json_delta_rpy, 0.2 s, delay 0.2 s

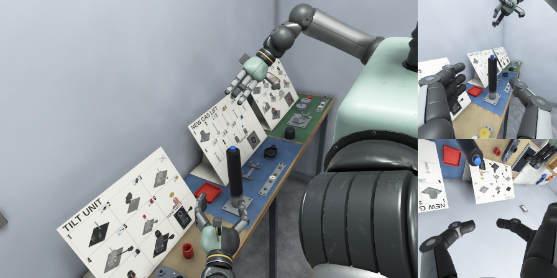R 524 -227 438, 45 61 -65, -50 78 38, 35, tips 0 -30 128, 23 102 130, 0 23 131, -23 102 130. L 403 46 269, 50 -86 7, -85 -51 -10, 82, tips 0 51 145, 23 -49 147, 0 -49 147, -23 -49 147. Base. Camera 71 464 828, 53 -65 -54, -81 -57 -12

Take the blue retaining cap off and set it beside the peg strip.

{"right": {"position": {"x": -6.9, "y": -8.7, "z": -18.7}, "rotation": {"roll": 5.6, "pitch": 15.8, "yaw": -11.2}, "grip": 0.23}, "left": {"position": {"x": -1.0, "y": -15.8, "z": -15.5}, "rotation": {"roll": 0.2, "pitch": 1.4, "yaw": 1.3}, "grip": 0.66}}
